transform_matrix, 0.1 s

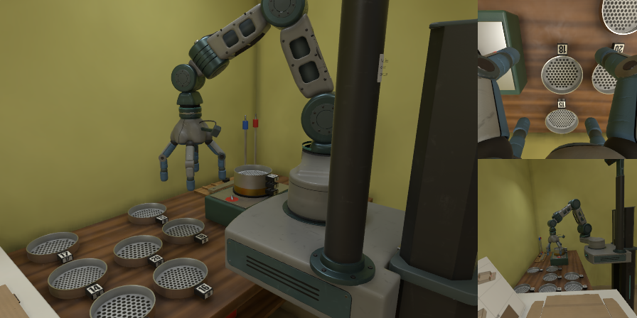R 451 4 193, -1 -1 -100, 71 71 -1, 139, tips 0 -79 157, 79 0 158, 0 79 158, -79 0 158. Base. Camera -235 577 478, 65 -72 -26, -74 -67 0
matrix: -0.705 0.709 -0.006 0.451 0.709 0.705 -0.007 0.004 -0.001 -0.009 -1.000 0.193; gripper: 0.139; thumb: 0.000 -0.079 0.157; index: 0.079 0.000 0.158; middle: 0.000 0.079 0.158; ring: -0.079 0.000 0.158
base: 0.000 0.000 0.000

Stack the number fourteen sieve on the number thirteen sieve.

matrix: -0.707 0.707 -0.003 0.457 0.707 0.707 -0.001 0.063 0.002 -0.003 -1.000 0.180; index: 0.079 0.000 0.157; ring: -0.078 0.000 0.158
